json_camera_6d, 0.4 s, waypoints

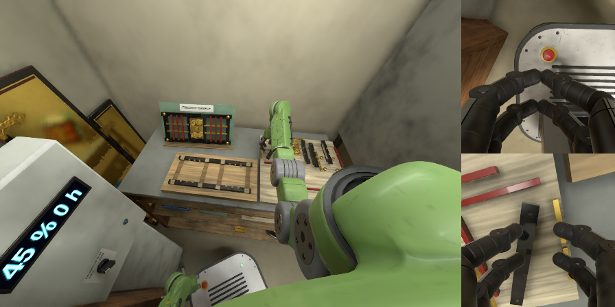R 218 -29 873, -1 65 76, -94 -27 22, 30, tips 18 -23 147, 18 24 147, -18 24 147, -18 -23 147. L -194 655 761, 0 64 77, 92 -29 24, 0, tips 18 9 146, 18 -4 146, -18 -6 146, -18 6 146. Base. Head -22 50. Camera 1496, 0 -64 -77
{"right": {"position": [0.218, -0.029, 0.873], "rotation": [-0.346, 0.714, -0.609, -0.938, -0.267, 0.220], "gripper": 0.030, "thumb": [0.018, -0.023, 0.147], "index": [0.018, 0.024, 0.147], "middle": [-0.018, 0.024, 0.147], "ring": [-0.018, -0.023, 0.147]}, "left": {"position": [-0.194, 0.655, 0.761], "rotation": [-0.381, -0.712, 0.590, 0.924, -0.294, 0.243], "gripper": 0.000, "thumb": [0.018, 0.009, 0.146], "index": [0.018, -0.004, 0.146], "middle": [-0.018, -0.006, 0.146], "ring": [-0.018, 0.006, 0.146]}, "base": [0.000, 0.000, 0.000], "head": [-0.391, 0.879]}

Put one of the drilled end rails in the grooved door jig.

{"right": {"position": [0.248, -0.044, 0.886], "rotation": [-0.521, 0.655, -0.548, -0.854, -0.400, 0.334], "gripper": 0.030, "thumb": [0.018, -0.023, 0.147], "index": [0.018, 0.024, 0.147], "middle": [-0.018, 0.024, 0.147], "ring": [-0.018, -0.023, 0.147]}, "left": {"position": [-0.194, 0.655, 0.761], "rotation": [-0.381, -0.712, 0.589, 0.925, -0.294, 0.243], "gripper": 0.000, "thumb": [0.018, 0.006, 0.145], "index": [0.018, -0.001, 0.145], "middle": [-0.018, -0.003, 0.144], "ring": [-0.018, 0.003, 0.144]}, "base": [0.000, 0.000, 0.000], "head": [-0.391, 0.879]}
